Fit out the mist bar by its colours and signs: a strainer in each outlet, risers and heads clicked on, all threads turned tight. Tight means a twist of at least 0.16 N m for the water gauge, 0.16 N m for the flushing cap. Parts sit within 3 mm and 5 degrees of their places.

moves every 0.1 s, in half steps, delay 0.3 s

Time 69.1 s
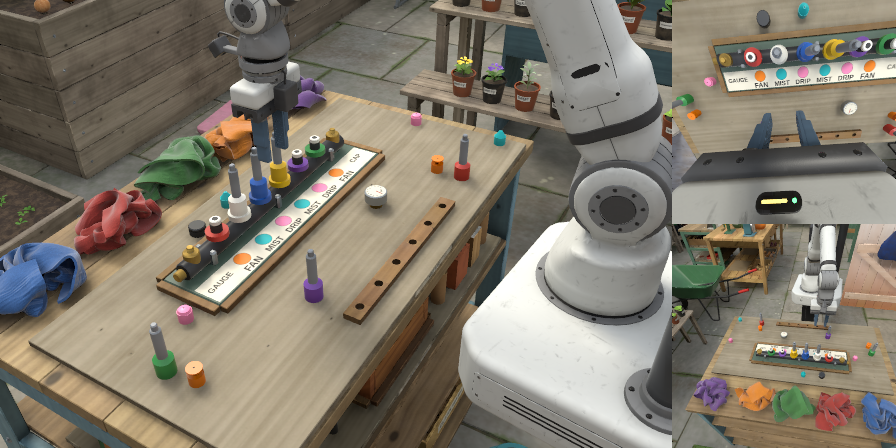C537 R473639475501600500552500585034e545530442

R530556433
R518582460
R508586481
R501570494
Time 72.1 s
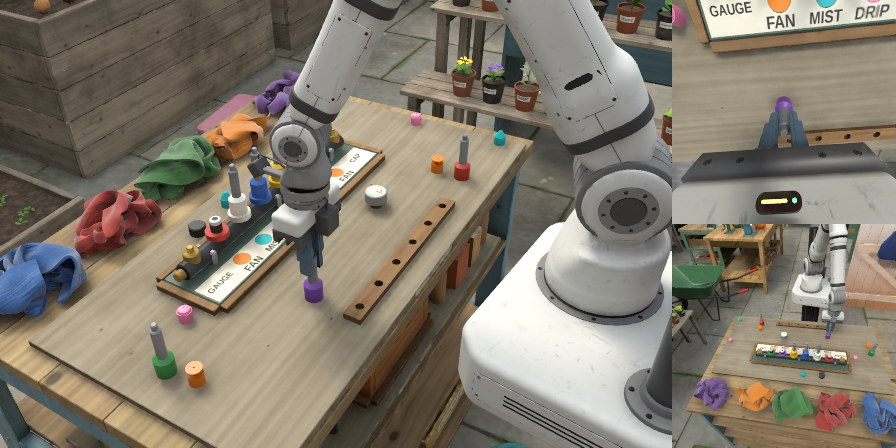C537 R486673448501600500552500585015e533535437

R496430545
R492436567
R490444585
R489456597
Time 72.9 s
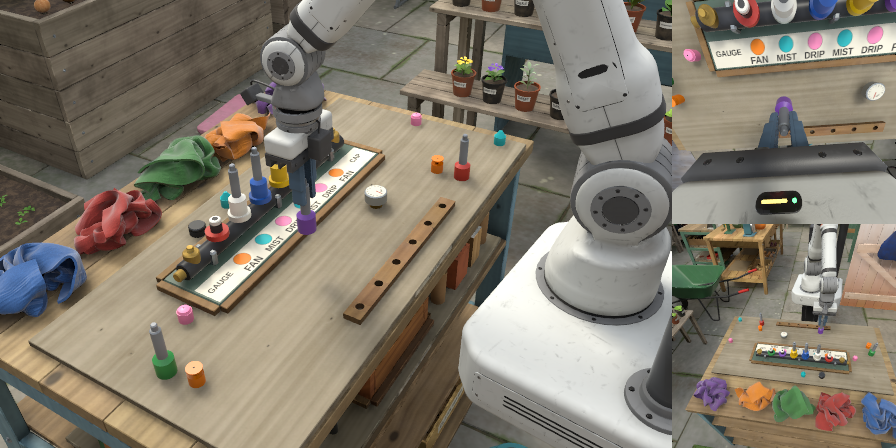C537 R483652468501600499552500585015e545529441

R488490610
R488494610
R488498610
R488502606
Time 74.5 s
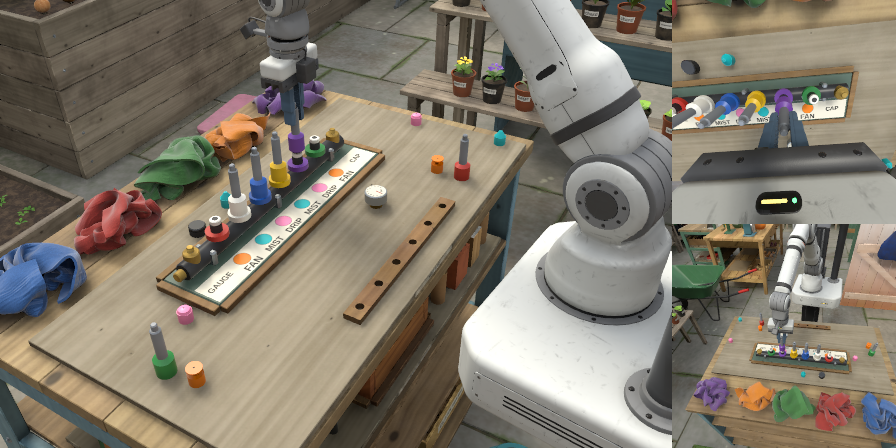C537 R477653526501600499552500585015e535546471

R502526500
R500522500
R500530500500500500500
hold
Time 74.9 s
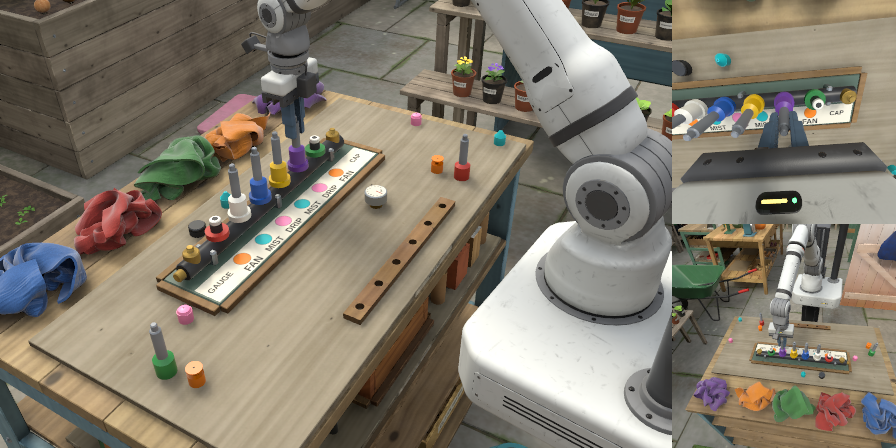C537 R476660526501600499552500585015e533549473

R500528498
R500512498
R500498498
R500494498
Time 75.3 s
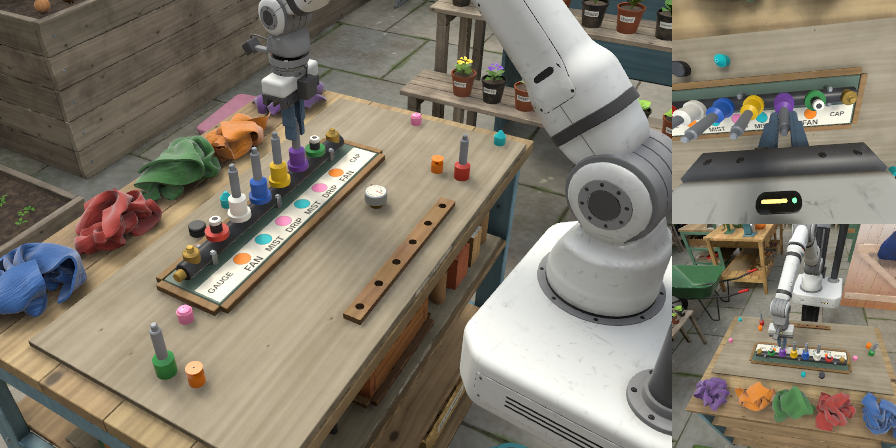C537 R476660526500600500552500585015e532549473

hold
hold
R500494498500500500519
hold
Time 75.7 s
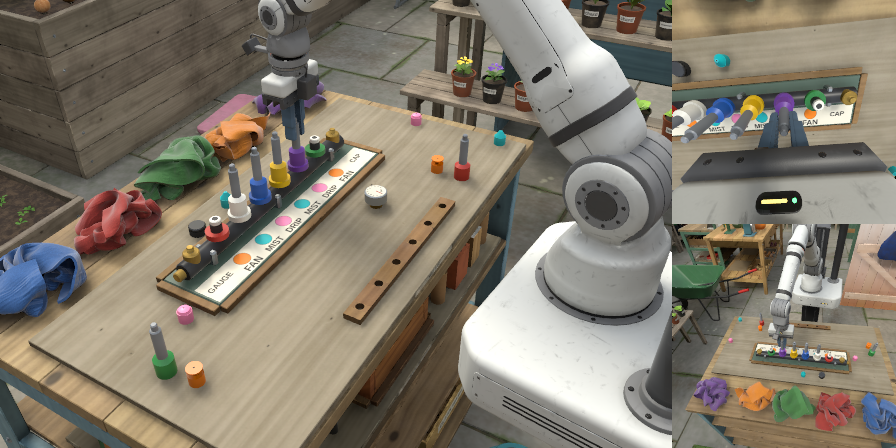C537 R476660526501600500552500585015e533549473

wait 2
R502498500
hold
R500488500
R500464500
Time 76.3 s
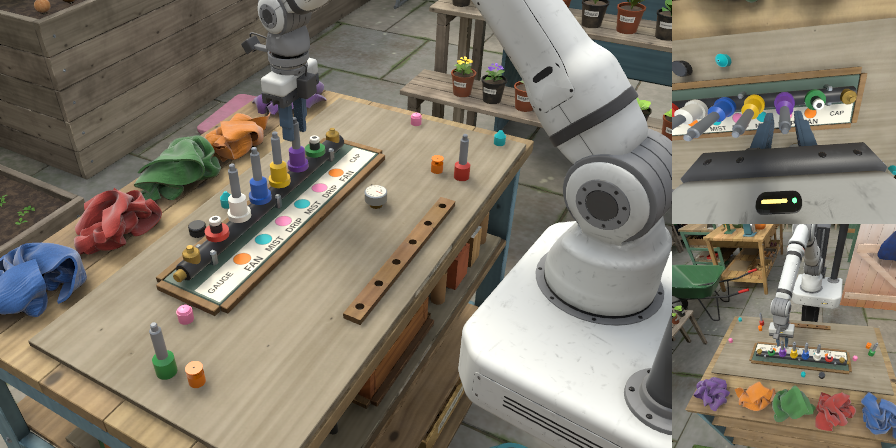C537 R476659526500600500552500585029e533548472

R502440500
R506422501
R522424502
R546444502
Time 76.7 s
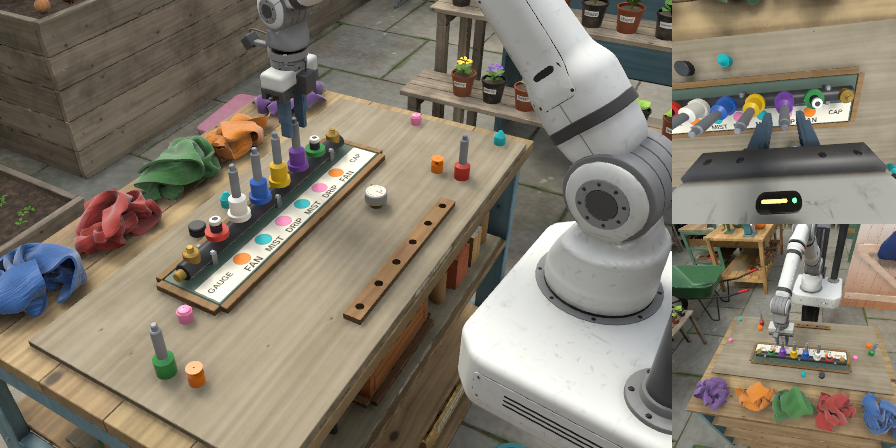C537 R476656526501600500552500585034e534547471

R575468503
R593486505
R603496504
R605500504
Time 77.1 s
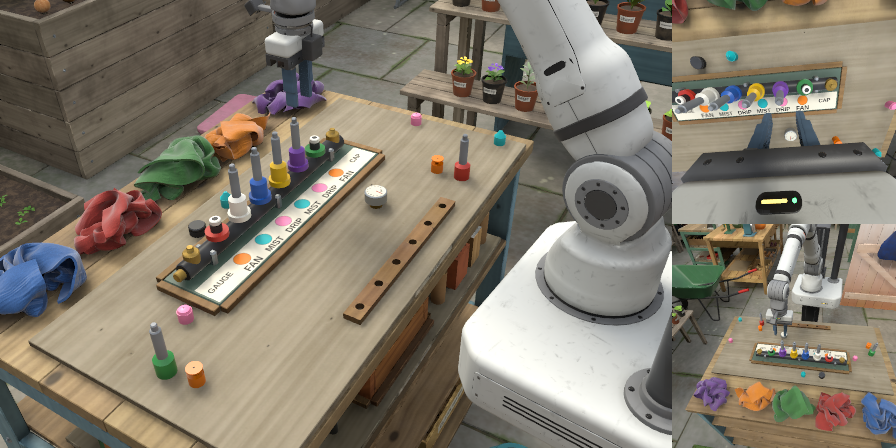C537 R481641527500600500552500585034e541540467

R605500504
R605500504
R605500504
R605500504
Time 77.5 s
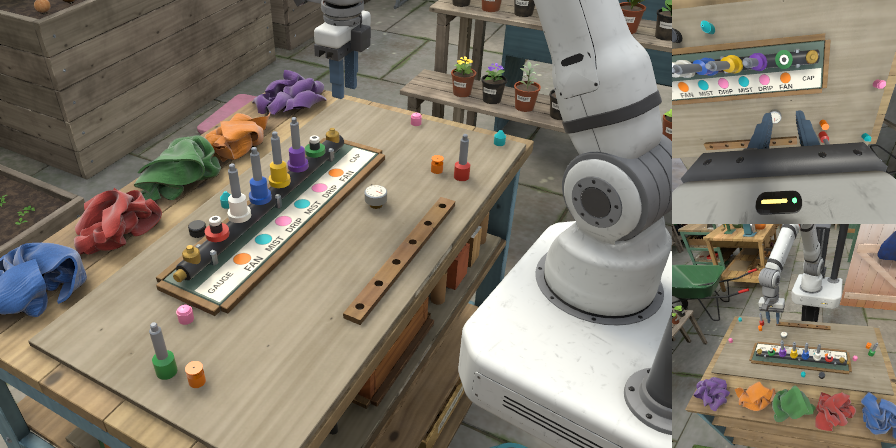C537 R503639528500600500552500585034e553533464

R605504504
R605510504
R599522505
R591538506
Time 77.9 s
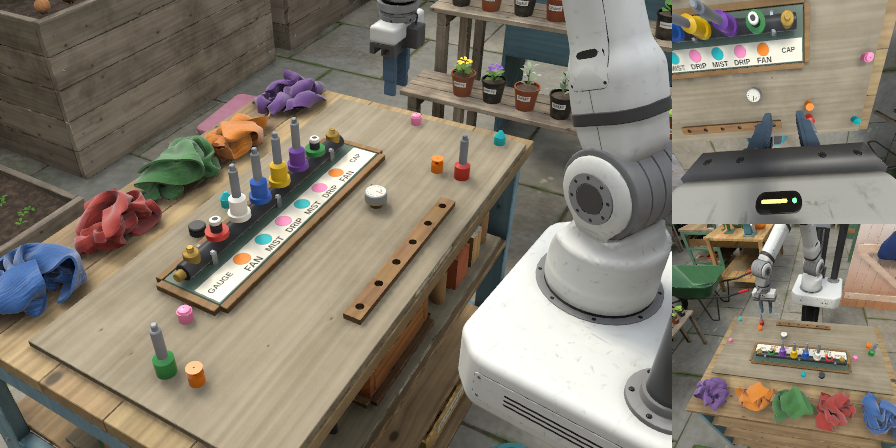C537 R525639529500600500552500585034e564529461

R575558505
R555574503
R532574501
R516560501
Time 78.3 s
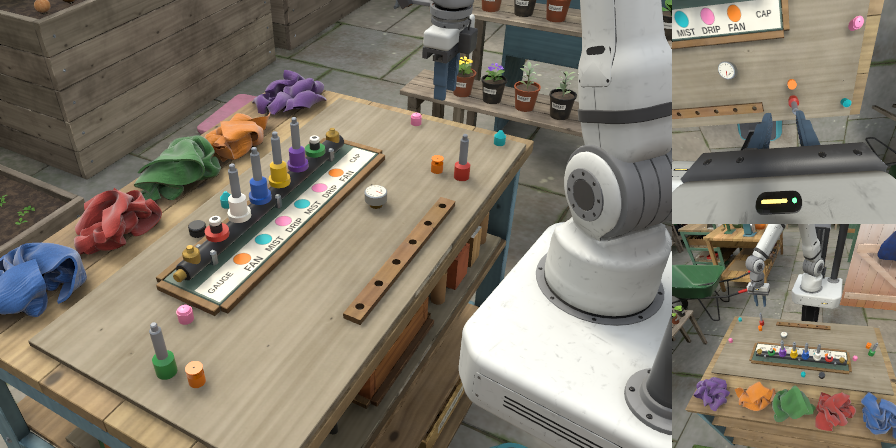C537 R547644530500600500552501585034e571527460

R506538499
hold
hold
R500500500
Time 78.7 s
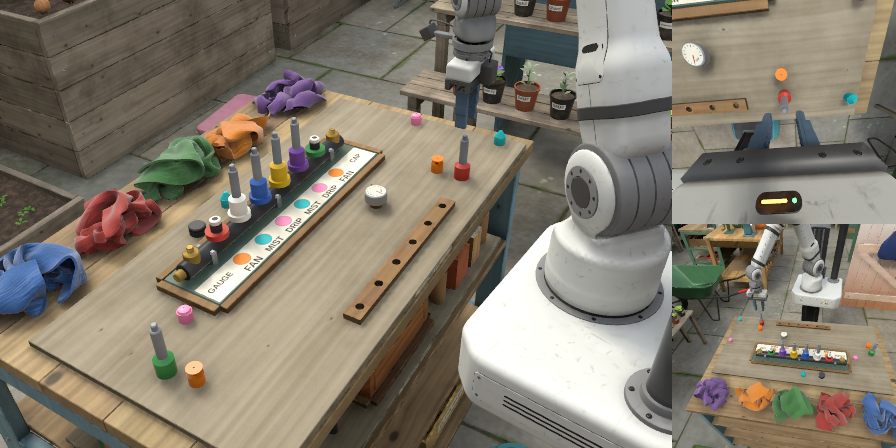C537 R555659530500600499552501585034e572531469

hold
R500508500
R500520498500500498500
R500536498
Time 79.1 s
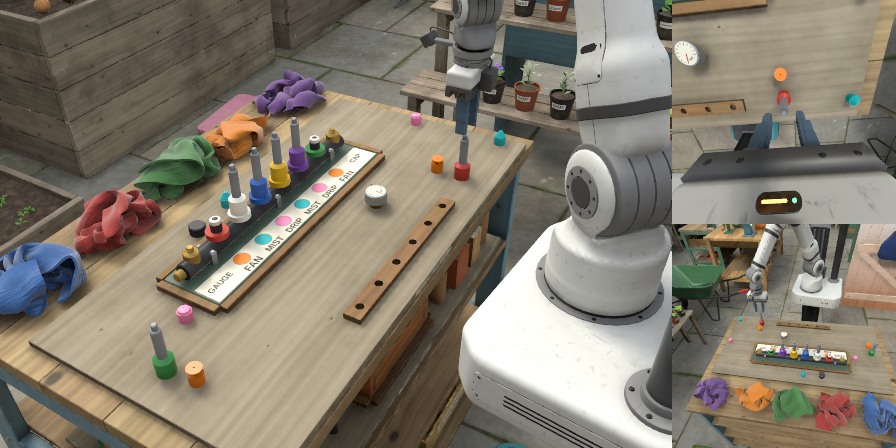C537 R555660530500600500552500585034e572532470

R500548500
R500546500
R500536500
R500522500
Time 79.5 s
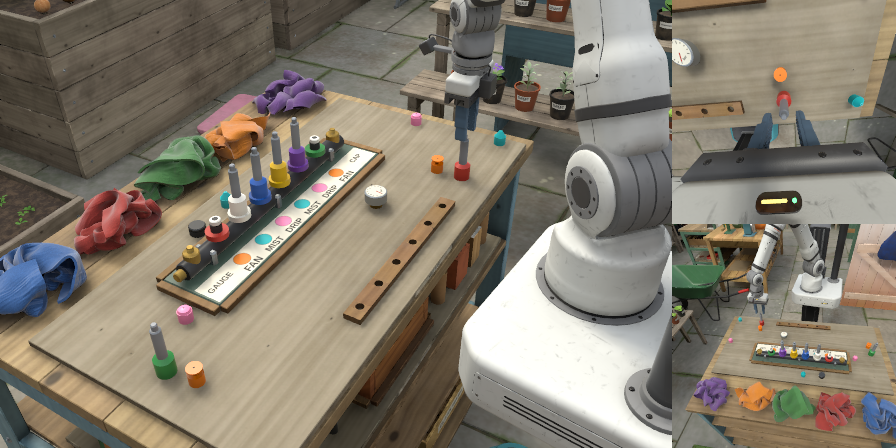C537 R555665530501600499552500585034e571533473

hold
hold
R500498500500500500466
hold
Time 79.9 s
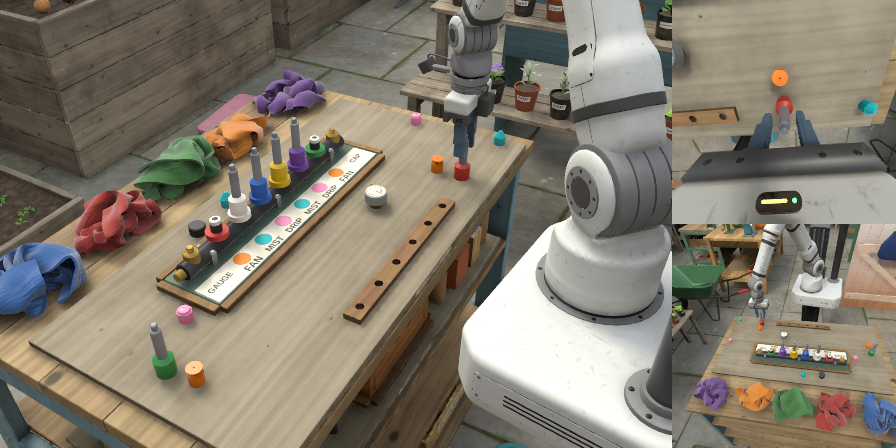C537 R555673530501600499552500585034e569537479

R500500500
hold
hold
hold
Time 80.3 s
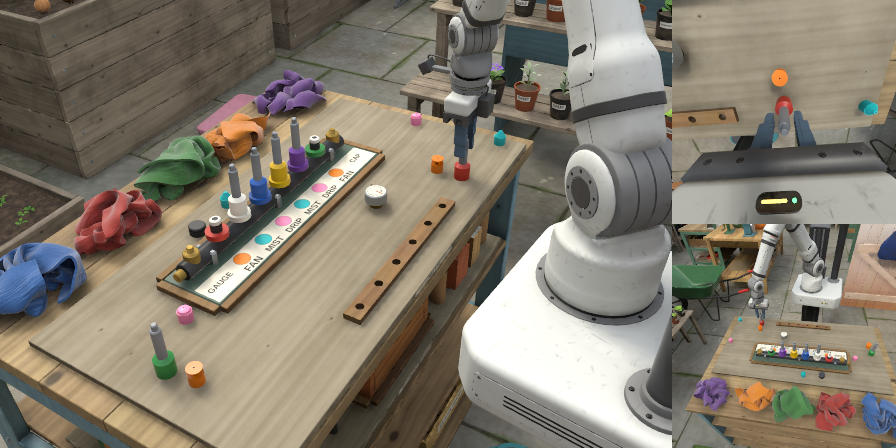C537 R555673530501600499552500585023e569537479

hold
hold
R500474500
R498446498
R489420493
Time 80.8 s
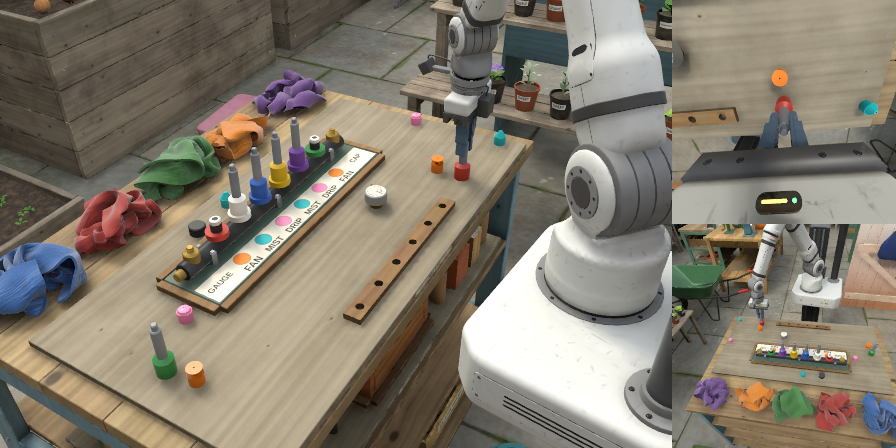C537 R555673530501600499552500585014e569537479

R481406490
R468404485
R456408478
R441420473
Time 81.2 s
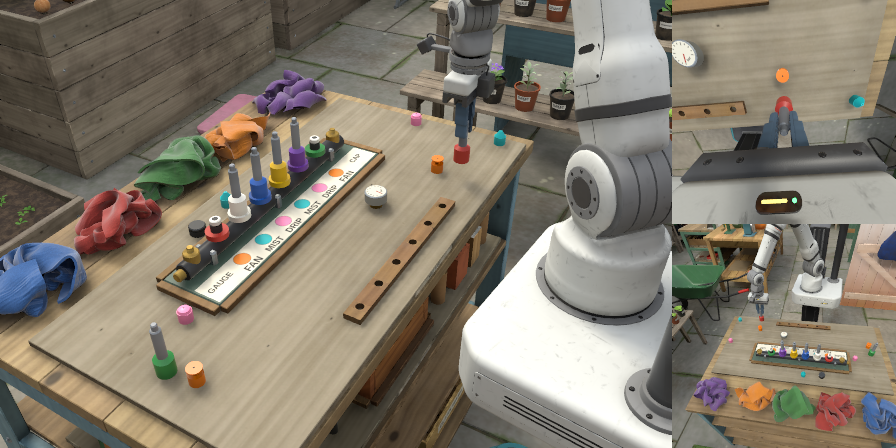C537 R554660529501600500552500585015e571533471

R431432466
R420446461
R414456458500500502500
R407470454
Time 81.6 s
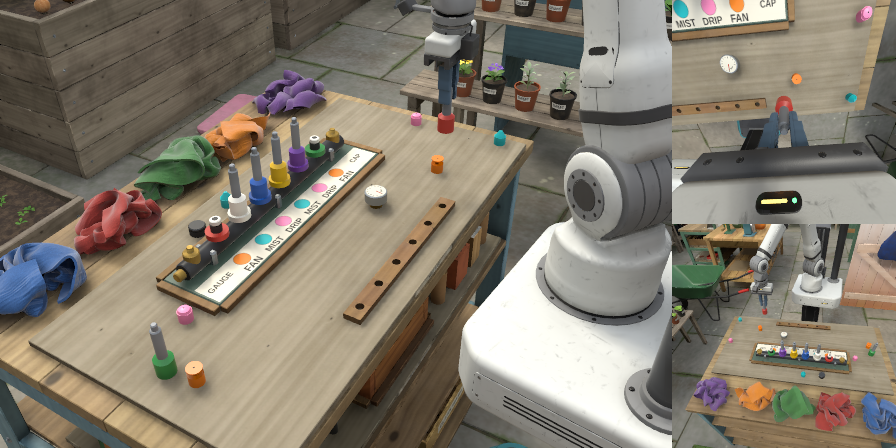C537 R543642524502600500552499585014e571526457

R405478455
R403488453
R403496453
R403498453498500502500
